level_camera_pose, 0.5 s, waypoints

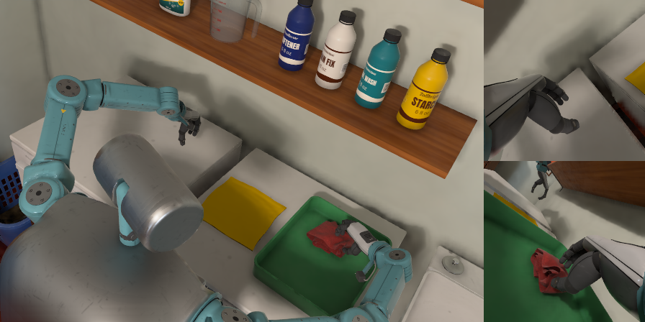R 449 1072 875, -17 88 43, -33 -47 82, 35, tips 15 21 125, 21 72 126, 4 71 125. L -38 1006 1197, 1 100 0, -47 0 -88, 46, tips 15 -17 125, 21 -77 125, 4 -78 125. Base. Camera 1982, 9 67 74, 99 -14 0
R612768469483588543467453582035t500500500i500500500m500500500 L491751549501600500453500412046t500500500i500500500m500500500 B500500500

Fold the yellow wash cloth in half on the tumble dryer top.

R611765470484590542467455583041t500498500i500503500m500504500 L491752549501600500453500412046
